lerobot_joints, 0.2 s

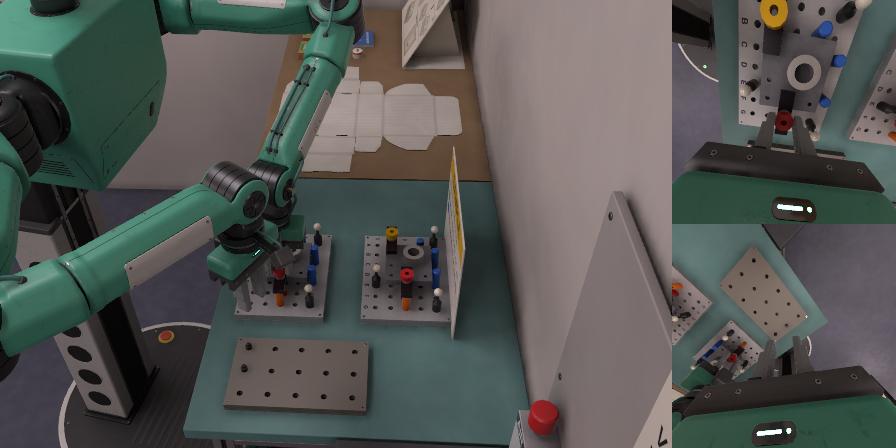R joints 93 63 -95 125 -91 87 -98, 463 -279 1105, 0 0 -100, -34 -94 0, 26. L joints 92 4 -117 105 84 -64 -159, 427 -66 953, 0 1 -100, 99 16 0, 26. Torso joints 768. Camera 790 -939 1886, -20 72 -66, 97 24 -3
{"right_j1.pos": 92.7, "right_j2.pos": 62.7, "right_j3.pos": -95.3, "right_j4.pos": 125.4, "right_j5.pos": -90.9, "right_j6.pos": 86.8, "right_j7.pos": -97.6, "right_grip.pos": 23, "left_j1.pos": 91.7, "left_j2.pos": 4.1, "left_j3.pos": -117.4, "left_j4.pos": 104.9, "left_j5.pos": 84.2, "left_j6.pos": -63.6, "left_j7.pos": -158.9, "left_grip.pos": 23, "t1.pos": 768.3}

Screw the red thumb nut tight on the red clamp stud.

{"right_j1.pos": 92.6, "right_j2.pos": 62.6, "right_j3.pos": -95.3, "right_j4.pos": 125.3, "right_j5.pos": -90.9, "right_j6.pos": 86.8, "right_j7.pos": -97.6, "right_grip.pos": 23, "left_j1.pos": 90.8, "left_j2.pos": 4.6, "left_j3.pos": -116.6, "left_j4.pos": 104.7, "left_j5.pos": 84.0, "left_j6.pos": -64.0, "left_j7.pos": -146.9, "left_grip.pos": 32, "t1.pos": 768.3}
